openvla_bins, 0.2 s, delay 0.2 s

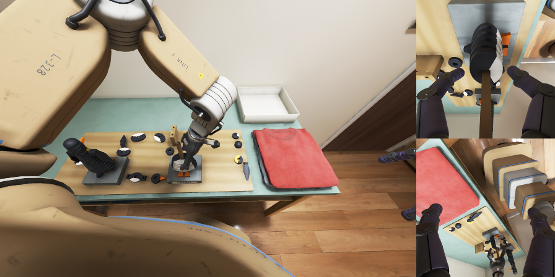R 406 94 297, -28 59 75, -50 58 -64, 126, tips 0 -74 146, 0 74 147. L -93 70 523, -40 55 73, 3 81 -59, 65, tips 0 41 146, 0 -40 147. Base. Head 20 52. Camera 1358, 0 -61 -79

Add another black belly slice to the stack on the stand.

128 128 128 128 128 128 255 128 128 128 128 128 128 120 113 102 128 104 97 132 128 128 128 128 128 128 128 128 128 128 128
